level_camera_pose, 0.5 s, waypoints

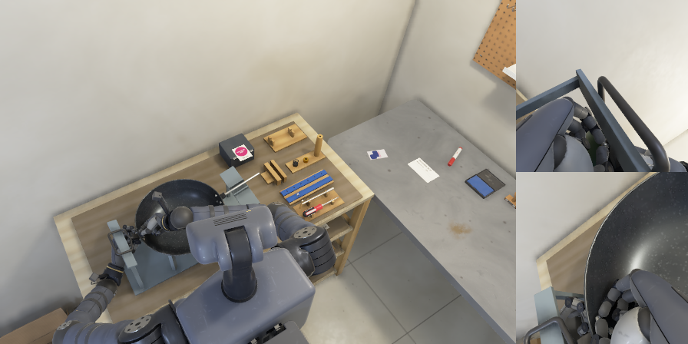R -387 1302 758, -81 48 -33, 0 56 83, 0, tips 17 35 106, 19 53 107, 6 44 72, -10 40 64, -21 39 58. L -390 1301 760, 82 -35 46, 53 14 -84, 0, tips 17 -36 105, 19 -54 107, 7 -44 65, -10 -43 57, -22 -41 52. Base. Camera 1478, 1 78 62, 100 -2 0
R403826440419548467500556583000t500500500i500500500m500500500r500500500l500500500 L403825440582465546553514416000t500500500i500500500m500500500r500500500l500500500 B500500500

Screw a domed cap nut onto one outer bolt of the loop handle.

R403825439420549466551586505000t501502499i500498500m500500495r500500496l501500498 L402825440582464545553515416000t501497499i501504498r499501501l500501500
